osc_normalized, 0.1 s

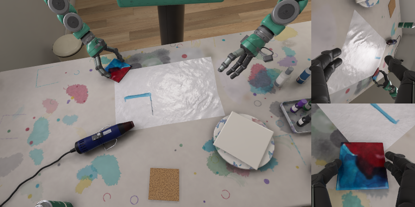R 540 -245 764, 35 55 -75, 89 -45 8, 90, tips 0 -54 145, 12 53 147, -12 53 147. L 637 229 846, 43 -63 -64, 36 -53 76, 89, tips 0 54 145, 12 -52 147, -12 -53 147. Camera 1101 48 1439, -48 -12 -87, -6 99 -10

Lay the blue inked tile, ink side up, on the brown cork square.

[0.000, -0.003, -0.009, 0.000, 0.000, 0.000, -0.43, 0.000, 0.000, 0.000, 0.000, 0.000, 0.000, 0.000, 0.000, 0.000, 0.000, 0.000, 0.000, 0.000, 0.000, 0.000, -0.42, 0.000, 0.000, 0.000, 0.000, 0.000, 0.000, 0.000, 0.000, 0.000]
